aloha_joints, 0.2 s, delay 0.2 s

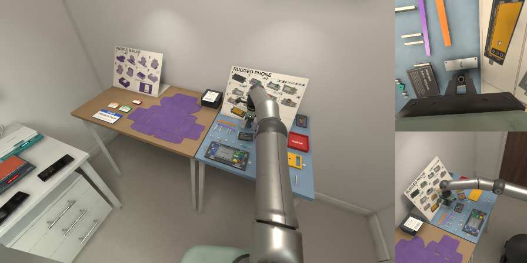R joints 9 72 6 33 -8 74 -73, 767 -97 22, 1 -4 -100, 93 -37 2, 17. Torso joints 526. Base. Camera 14 156 690, 71 5 -70, 7 -100 0
[0.151, 1.264, 0.109, 0.580, -0.148, 1.288, -1.272, 0.15, 0.526, 0.000, 0.000, 0.000]

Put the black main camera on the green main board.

[0.151, 1.240, 0.110, 0.568, -0.147, 1.324, -1.275, 0.08, 0.526, 0.000, 0.000, 0.000]
